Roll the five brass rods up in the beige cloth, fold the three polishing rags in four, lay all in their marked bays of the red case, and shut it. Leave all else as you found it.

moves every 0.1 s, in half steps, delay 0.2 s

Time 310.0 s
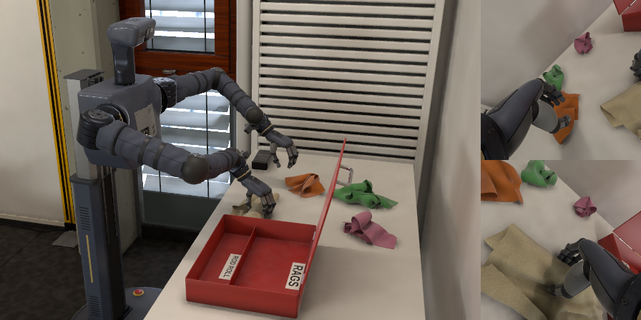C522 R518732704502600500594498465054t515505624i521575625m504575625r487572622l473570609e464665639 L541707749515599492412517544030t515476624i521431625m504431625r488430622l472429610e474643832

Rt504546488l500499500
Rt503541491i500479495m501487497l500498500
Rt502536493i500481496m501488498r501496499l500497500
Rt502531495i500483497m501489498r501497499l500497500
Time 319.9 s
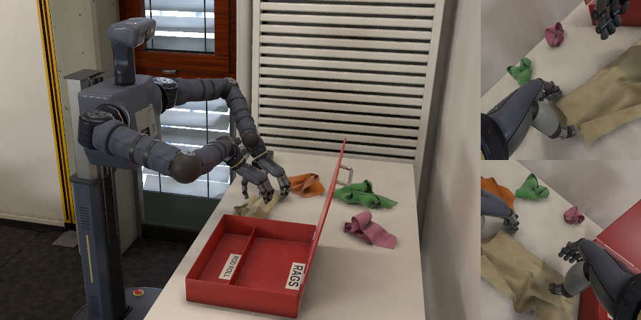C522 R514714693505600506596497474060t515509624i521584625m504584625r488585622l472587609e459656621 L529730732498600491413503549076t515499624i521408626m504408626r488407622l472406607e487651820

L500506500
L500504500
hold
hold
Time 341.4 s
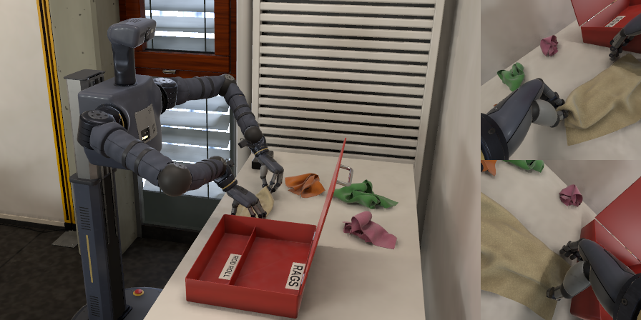C522 R505730678502600499596498471082t515498624i522595625m504596625r488596622l473595607e452661612 L526725729489597476417505556000t515463624i521449626m502453625r488454622l473451609e484648823

R500510500
R500506500
R500504500
hold
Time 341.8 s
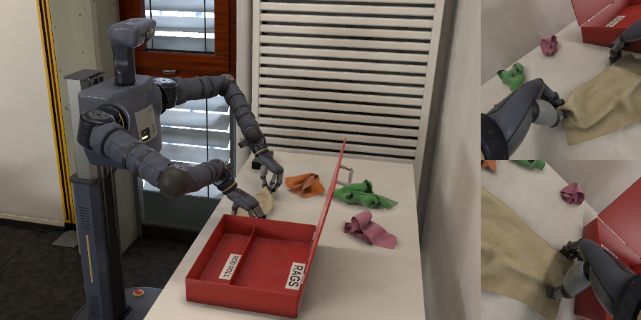C522 R505732678502600499596498471082t515498624i522595625m504596625r488596622l473595607e452663612 L526725729489597476417505556000t515463624i521449626m502453625r488454622l473451609e484648823

hold
Rt501500501
hold
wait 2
Rt501503500i499495500m500495500r500495500l500495502
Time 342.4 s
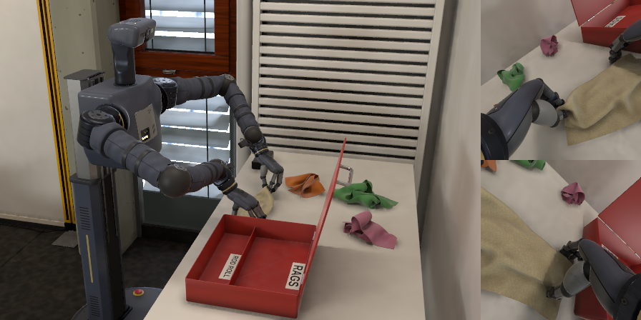C522 R505732678501600499596498471082t515498625i522595625m504596625r488596622l473595607e452663612 L526725729489597476417505556000t515463624i521449626m502453625r488454622l473451609e484648823

hold
Rm500495500l500495502
Rt500504500i500495500m500495500r500495500l500495501
R502504499t500505500i500495500m500495500r500495500
Rm500495500r500495500l500497500
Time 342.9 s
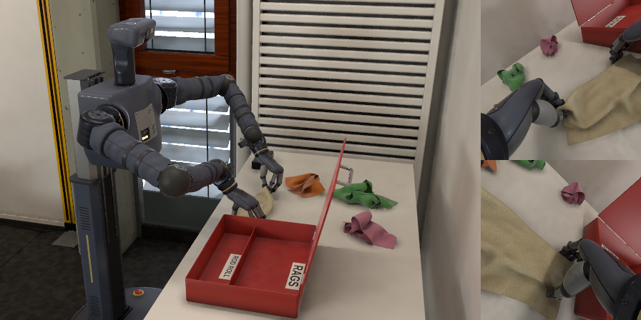C522 R505732678501600499596498471077t515499624i521591625m504590625r488591622l473590609e452663612 L526725729489597476417505556000t515463624i521449626m502453625r488454622l473451609e484648823

Rt501506500i500495500m500495500r500495500l500497500
R500502500t501506500i500494500m500495500r500495500l500496500
R503502501t501507500m500495500r500495500
Rt500507500i500499500m500495500r500495500l500497500
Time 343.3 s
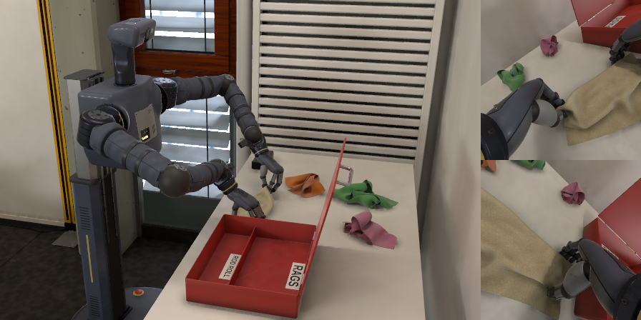C522 R506732678501600499596498471071t514500624i521589625m504584625r488584622l473584610e452663613 L526725729489597476417505556000t515463624i521449626m502453625r488454622l473451609e484648823

R501502502t501503500m500495500r500495500l500497500
Rm500495500r500495500
R503502501t501502501m500495500r500495500l500497500
Rm500495500r500495500l500497500
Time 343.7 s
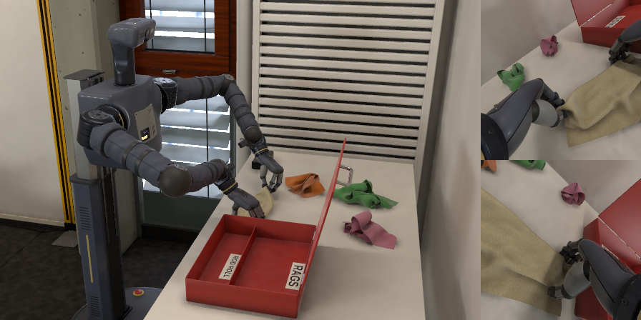C522 R506732678501600499596498471067t514502624i521590625m504579625r488578622l473580610e452663613 L526725729489597476417505556000t515463624i521449626m502453625r488454622l473451609e484648823

R504502502m500495500r500495500
Rt502502500m500495500r500495500l500497500
Rt502501500m500495500r500495500l499497500
R503504501m500494500r500495500l499497500
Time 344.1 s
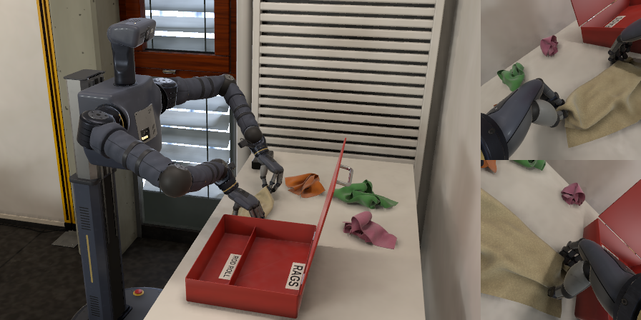C522 R506732679501600499596498471065t513501624i521589625m504573625r488572622l473577610e453663613 L526725729489597476417505556000t515463624i521449626m502453625r488454622l473451609e484648823

Rm500494500r500495500l500497500
R502502503m500494500r500495500l500496500
Rm501494499r500495500l500495500
Rm501494499r500495500
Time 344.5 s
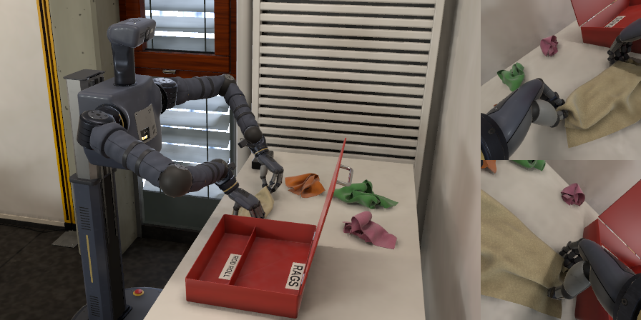C522 R507732679502600499596498471063t513500624i521588625m503568626r488566622l472573610e453663613 L526725729489597476417505556000t515463624i521449626m502453625r488454622l473451609e484648823

Rm501494499r500495500l500495500
Rm500495500r500495500l500494500
Rm500495500r500495500l500494500
Rm500495500r500494500l500494500
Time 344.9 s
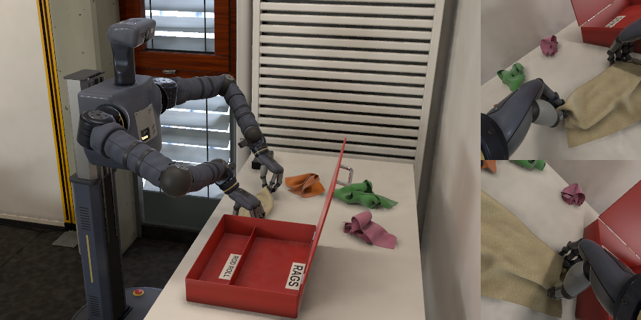C522 R507732679502600499596498471061t513500624i521588625m504563625r488560622l472568610e453663614 L526725729489597476417505556000t515463624i521449626m502453625r488454622l473451609e484648823

Rm500494499r500494500l500494500
Rm500494499r500494500l500494500
Rm500494499r500494500l500494500
Rm500494499r500495500l500494500
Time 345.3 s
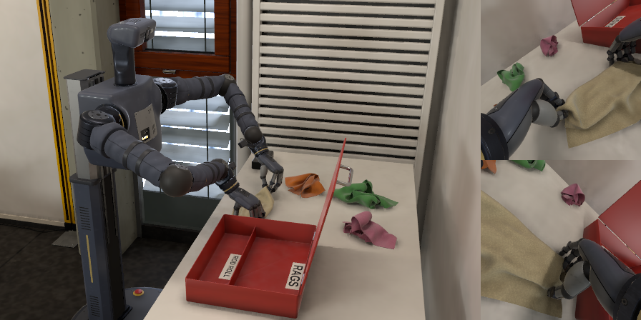C522 R507732679502600499596498471059t513500624i521588625m504560626r488553622l472560610e453663614 L526725729489597476417505556000t515463624i521449626m502453625r488454622l473451609e484648823

Rm500495500l500494499
Rm500495500l500494499
Rm500495500
Rm501494499
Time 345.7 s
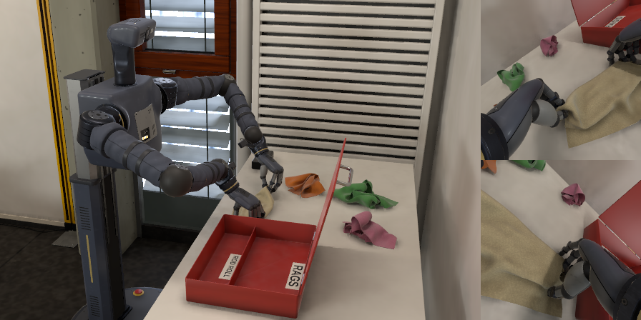C522 R507732679502600499596498471056t513501624i521588625m503555626r488548622l472552609e453663614 L526725729489597476417505556000t515463624i521449626m502453625r488454622l473451609e484648823

R498504501m501494499
Rt501506500i500497500m501499499r500514500l499508501
Rt501511500i500495500m500499499r500516500l500516500
Rt502515500i500493500m500497498r500513500l501514500
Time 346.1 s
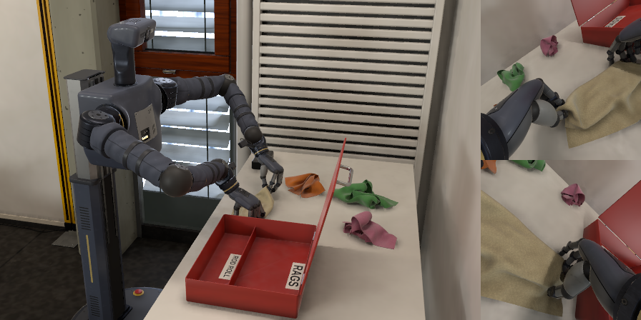C522 R507732679502600499596498471053t514501624i521588625m504550625r488547622l472550609e453663614 L526725729489597476417505556000t515463624i521449626m502453625r488454622l473451609e484648823

Rt502515500i500491500m500495499r500503500l501506500
Rt501514500i500490500m500494499r500497500l500498500
Rt501512500i500491500r500495500l500495500
Rt501512499i500491499r500495500l500495500
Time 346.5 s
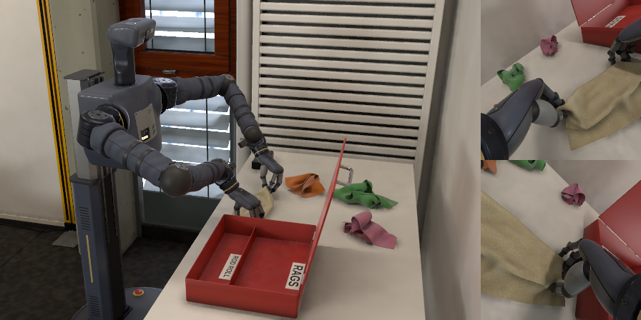C522 R507732679501600499596498471039t514511624i521583625m504547624r487561622l473563609e453663614 L526725729489597476417505556000t515463624i521449626m502453625r488454622l473451609e484648823

Rt502510499i500491500r500495500l500495500
Rt502509499i500492499r500495500l500495500
Rt501507499r500496499l500496500
Ri500493499r500496499l500496500
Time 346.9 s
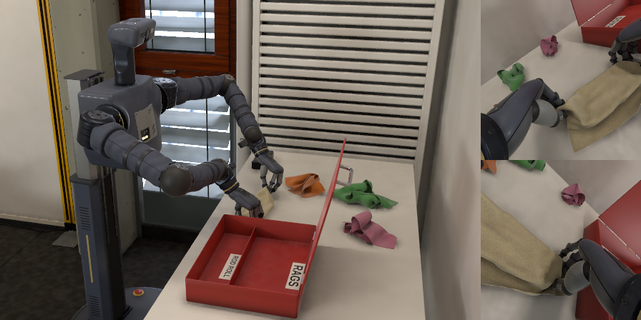C522 R507732679502600499596498471024t515521624i521576625m504544624r487555622l472557609e453663614 L526725729489597476417505556000t515463624i521449626m502453625r488454622l473451609e484648823

Rt501506499
Rr500498500
Rt501505499l500499500
Ri500495499r500499500l500499500
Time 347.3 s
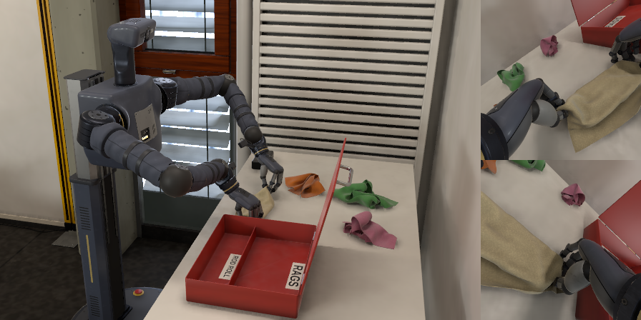C522 R507732679502600499596498471019t514525623i521572625m504544624r487551621l472553609e453663614 L526725729489597476417505556000t515463624i521449626m502453625r488454622l473451609e484648823

Rr500499500
Rt501504500r500499500l500499500
Ri500495500
Rr500499500l500499500
Rt501505499i500495500r500499500l500499500
Ri500494499r500498500l500498500
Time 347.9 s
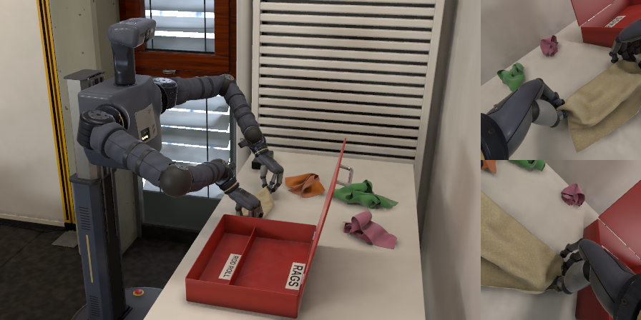C522 R507732679502600499596498471016t514527623i521571625m504544624r487549621l472551609e453663614 L526725729489597476417505556000t515463624i521449626m502453625r488454622l473451609e484648823

Rt501505499
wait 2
R498504501498500501500t501505499
R497504499
R498504497497500502500
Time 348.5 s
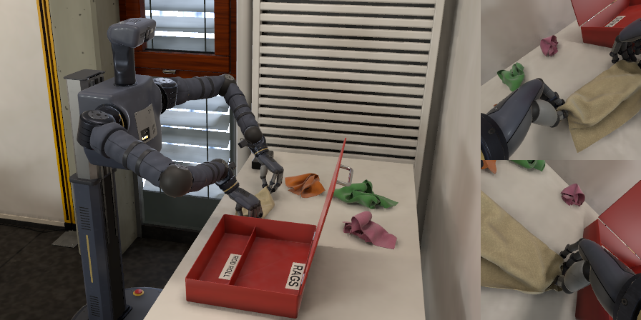C522 R507732679502600499596498471015t515527623i521570625m504544624r487547621l472549609e453663614 L526725729489597476417505556000t515463624i521449626m502453625r488454622l473451609e484648823

R497504495
R495502496496500500500i500495499
R497502495496500500500
R497502495497500502500
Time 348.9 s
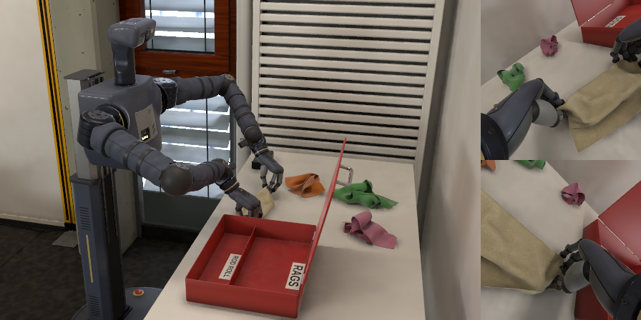C522 R507732678501600497596498471013t515529623i521569625m504545624r487547621l472549609e453663614 L526725729489597476417505556000t515463624i521449626m502453625r488454622l473451609e484648823

R497502495497500502500
R497502495496500500500
R496502493496500500500i500496500
R497502495497500502500t500502500
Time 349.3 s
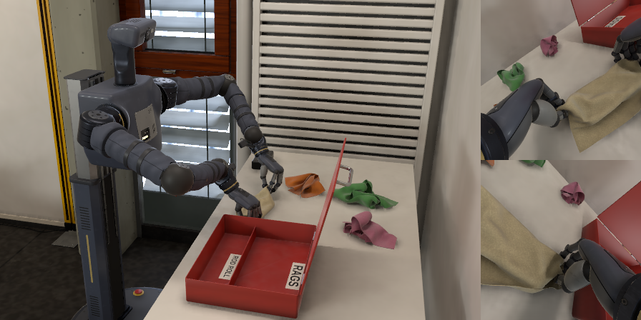C522 R506732677500600494596498471011t516530623i521567625m504545624r487547621l472549609e454662614 L526725729489597476417505556000t515463624i521449626m502453625r488454622l473451609e484648823

R498502497
Rt500502500
hold
hold
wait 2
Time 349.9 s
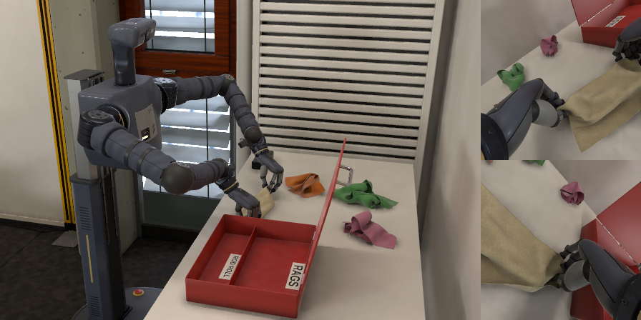C522 R506732676500600492596498471008t516532623i521566625m504544624r487547621l472549609e454662615 L526725729489597476417505556000t515463624i521449626m502453625r488454622l473451609e484648823

hold
hold
hold
hold
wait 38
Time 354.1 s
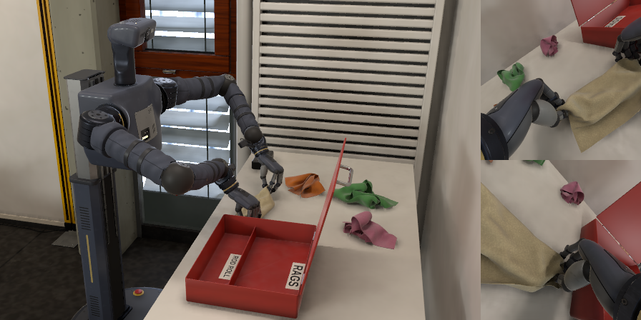C522 R506732676500600492596498471008t516532623i521566625m504544624r487547621l472549609e454662615 L526725729489597476417505556000t515463624i521449626m502453625r488454622l473451609e484648823

hold
hold
hold
hold
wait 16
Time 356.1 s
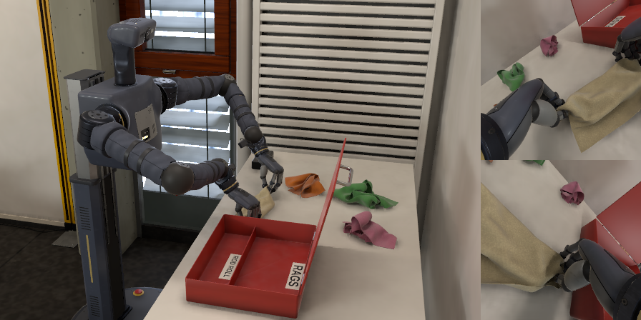C522 R506732676500600492596498471008t516532623i521566625m504544624r487547621l472549609e454662615 L526725729489597476417505556000t515463624i521449626m502453625r488454622l473451609e484648823

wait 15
R496502498
R496500498
R497496499
R497494499502500499500
R497492499
R498492501502500499500i500497499
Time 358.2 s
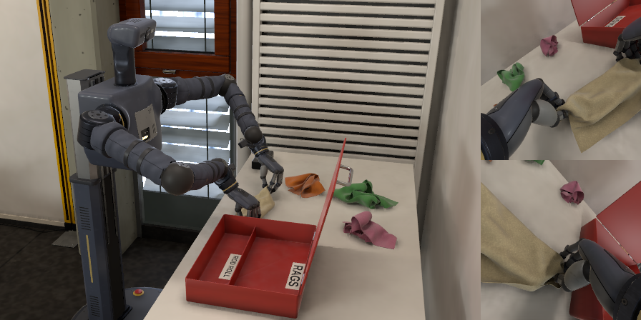C522 R506732676500600492596498471008t516532623i521566625m504544624r487547621l472549609e454661614 L526725729489597476417505556000t515463624i521449626m502453625r488454622l473451609e484648823

R500492500503500501500
R500492500
R499492498502500499500
R499492498
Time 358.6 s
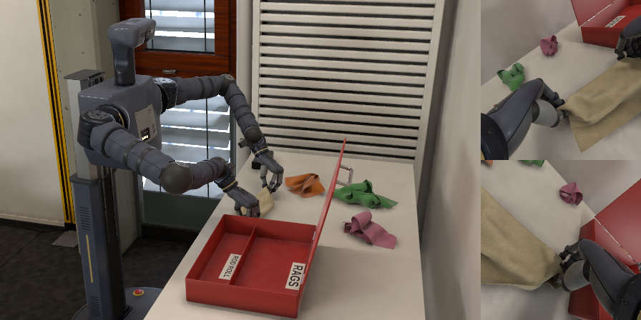C522 R505730676500600493596498471007t516532623i521564624m504544624r487547621l472549609e453661613 L526725729489597476417505556000t515463624i521449626m502453625r488454622l473451609e484648823

R499492498502500499500
hold
R498498501
hold
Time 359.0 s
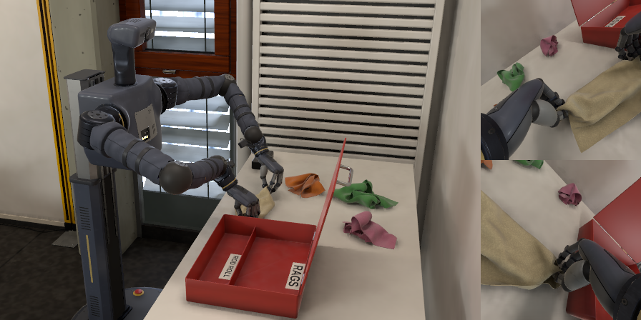C522 R505729676501600494596498471006t516533623i521563624m504544624r487547621l472549609e453660612 L526725729489597476417505556000t515463624i521449626m502453625r488454622l473451609e484648823

hold
hold
hold
hold
hold
R500500500
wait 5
R502500499502500499500
R505502497
R507504496502500499500
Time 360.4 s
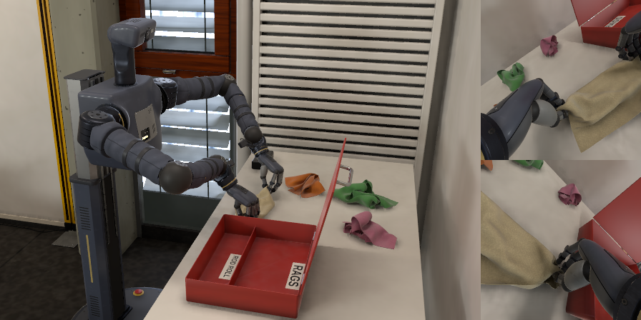C522 R505728676501600495596498471006t516533623i521563624m504544624r487547621l472549609e453660612 L526725729489597476417505556000t515463624i521449626m502453625r488454622l473451609e484648823

R507506496503500498500
R507506496504500500500
R507506496
R505508497502500499500
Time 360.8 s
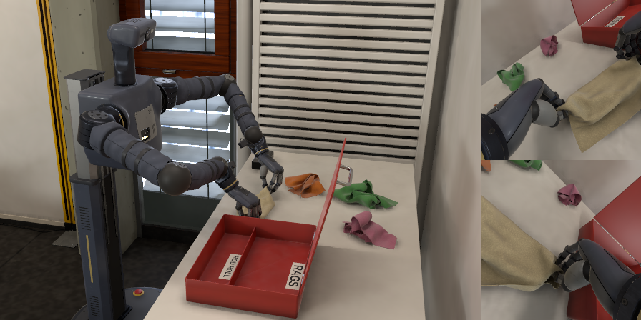C522 R507729675502600497596498471006t516533623i521563624m504544624r487547621l472549609e452661611 L526725729489597476417505556000t515463624i521449626m502453625r488454622l473451609e484648823

R504510500
R504508500
R504506500
R504504502
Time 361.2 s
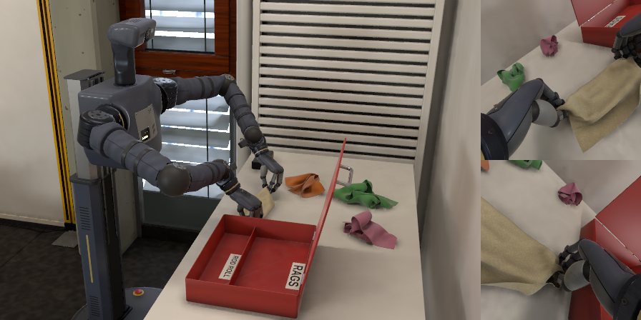C522 R508731675502600498596498471006t516533623i521563624m504544624r487547621l472549609e451661611 L526725729489597476417505556000t515463624i521449626m502453625r488454622l473451609e484648823

R503502505
R506500510
R506500515
R506500515
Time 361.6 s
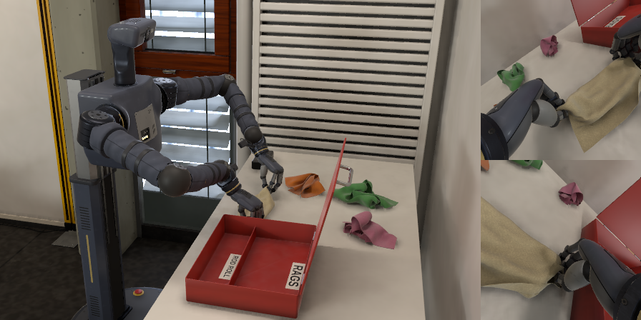C522 R509732676502600498596498471006t515533623i521563624m504544624r487547621l472549609e452662612 L526725729489597476417505556000t515463624i521449626m502453625r488454622l473451609e484648823

R505500513 L500500500
R505500513t501501500
R507500512
R506500510
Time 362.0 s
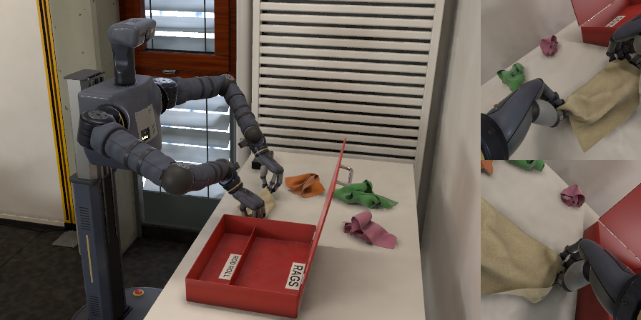C522 R510732679502600498596498471006t515533623i521563624m504544624r487547621l472549609e454662615 L526725729489597476417505556000t515463624i521449626m502453625r488454622l473451609e484648823

R503500510
hold
R501500502
hold
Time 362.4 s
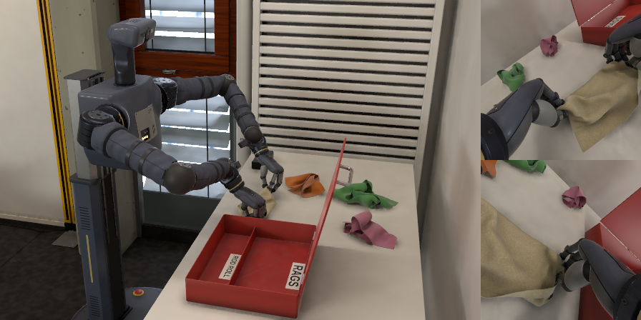C522 R511732681502600498596498471006t515533623i521563624m504545624r487547621l472549609e455662617 L526725729489597476417505556000t515463624i521449626m502453625r488454622l473451609e484648823

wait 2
R499500498
R497500495
R493498492
R491498489
R490498490
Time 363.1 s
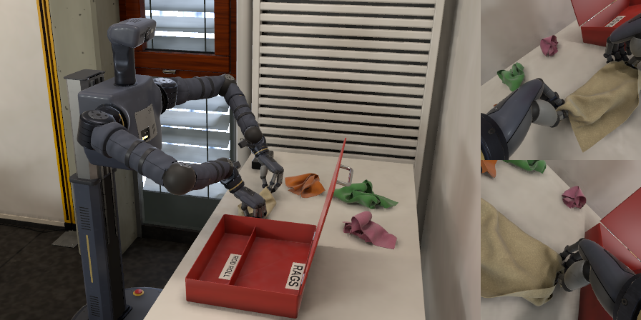C522 R511732680502600498596498471006t515533623i521563624m504545624r487547621l472549609e455662616 L526725729489597476417505556000t515463624i521449626m502453625r488454622l473451609e484648823

R490498490
R490498490498500501500
R490500490497500502500
R491500492
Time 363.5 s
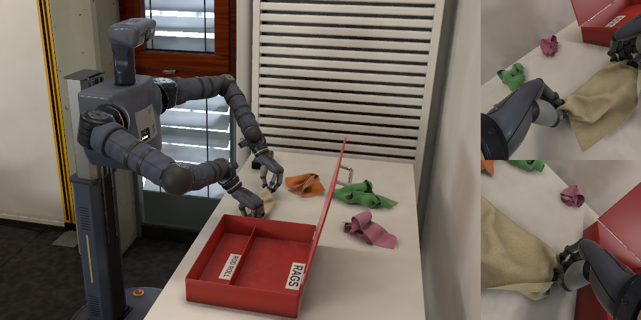C522 R509731678502600498596498471006t516533623i521563624m504545624r487547621l472549609e453662614 L526725729489597476417505556000t515463624i521449626m502453625r488454622l473451609e484648823

R491500492497500502500
R492498493
R493498495497500499500
hold
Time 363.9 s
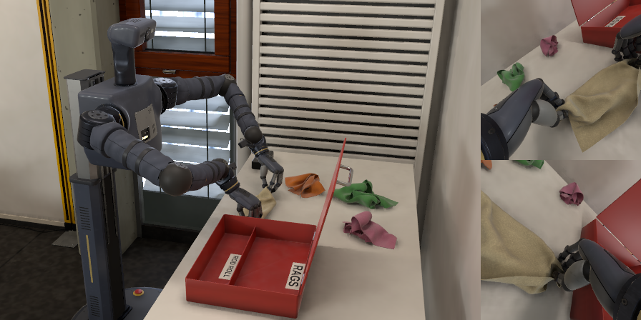C522 R507731676501600496596498471005t516533623i521563624m504544624r487547621l472549609e453661613 L526725729489597476417505556000t515463624i521449626m502453625r488454622l473451609e484648823

hold
R500500500
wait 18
Rt499497500i500503500m500507501r499507501l498507501
Rt499492501i500507501m500520502r499517501l498515501
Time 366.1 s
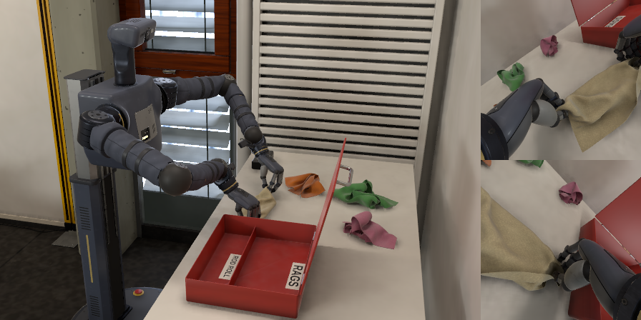C522 R506731675501600495596498471005t516533623i521563624m504544624r487547621l472549609e452661612 L526725729489597476417505556000t515463624i521449626m502453625r488454622l473451609e484648823

Rt499489502i500509502m500522502r500519500l500520500
Rt499490502i500507501m500521501r500520500l501516500
Rt500494501m500512500r501512499l501509499
Rl501507499
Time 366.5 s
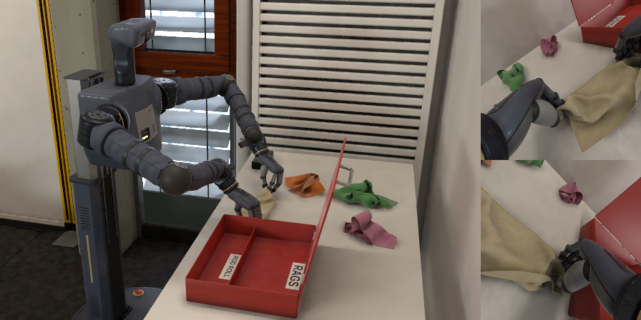C522 R506731675501600495596498471027t515525624i521570626m504564626r487564622l471566610e452661612 L526725729489597476417505556000t515463624i521449626m502453625r488454622l473451609e484648823

hold
hold
hold
hold
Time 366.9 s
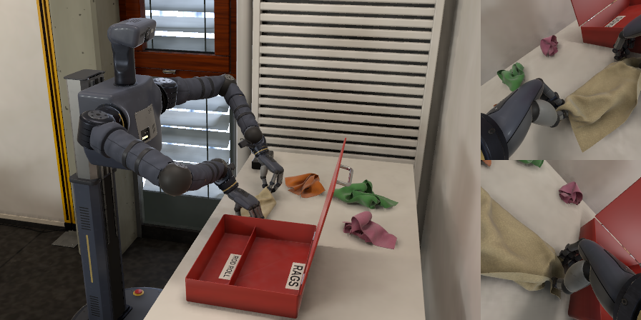C522 R506731675501600495596498471036t515521625i521572625m504572626r488573621l473575609e452661612 L526725729489597476417505556000t515463624i521449626m502453625r488454622l473451609e484648823

R500498500
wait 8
R498492501t500499500
R497486499t500491500i500509500m500509500r500509500l500506500
R497478499t500488500i500512500m500512500r500512500l501509500
R496472500
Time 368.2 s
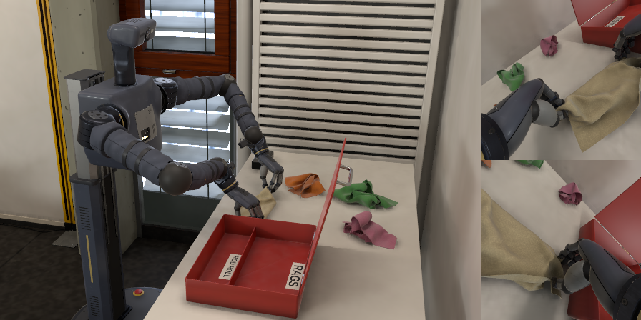C522 R506730676501600495596498471037t515521625i521573625m504573626r488573621l473575609e452661612 L526725729489597476417505556000t515463624i521449626m502453625r488454622l473451609e484648823

R494468501
R494468501502500499500l499503500
R496470500504498500500l499503500
R495470499504496500500
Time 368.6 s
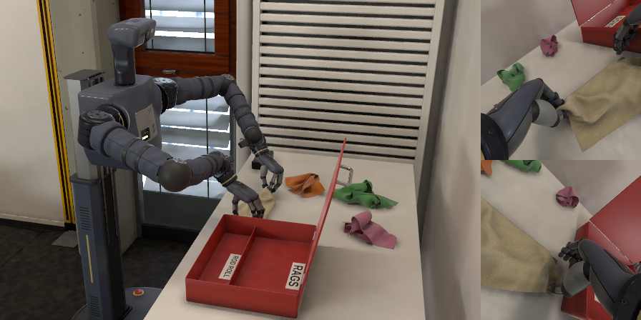C522 R505724676501600495596497471059t515510625i521584625m504584626r488585621l474584609e453658611 L526725729489597476417505556000t515463624i521449626m502453625r488454622l473451609e484648823

R494470497503496498500
R495470499503498498500
R495476499503498498500
R495482499
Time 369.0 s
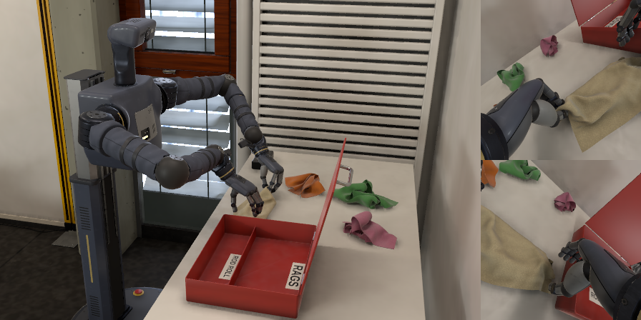C522 R504717675503600498596497473060t515509624i521584625m504584626r488585621l473587609e451654608 L526725729489597476417505556000t515463624i521449626m502453625r488454622l473451609e484648823

hold
hold
hold
R500500500
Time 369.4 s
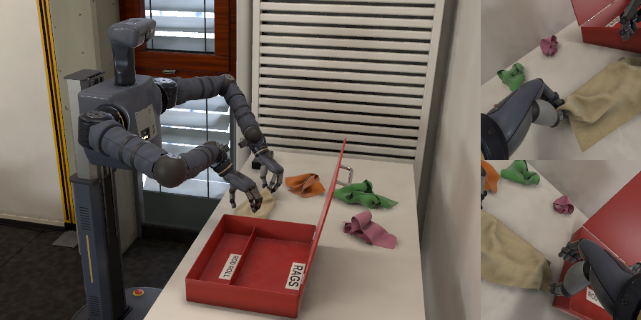C522 R503714675503600499597497474060t515509624i521584625m504584626r488585621l473587609e450652607 L526725729489597476417505556000t515463624i521449626m502453625r488454622l473451609e484648823

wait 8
R505502509503500501500t500498500i500502500m500503500r500503500l500503500
R511504519t500489500i500511500m500511500r500511500l500510497
R514506529503502501500t500483500i500513501m500517500r500516500l500513495
R517510534504504500500
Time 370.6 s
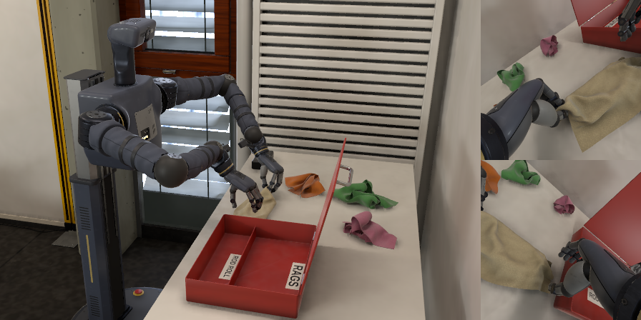C522 R504714677503600500596497474062t515508625i521585625m504586626r487586621l472589609e450652607 L526725729489597476417505556000t515463624i521449626m502453625r488454622l473451609e484648823

R516512532504504500500i500508499m500507499r500507500
R513516527i500504499
R510520522502502499500
R507524521
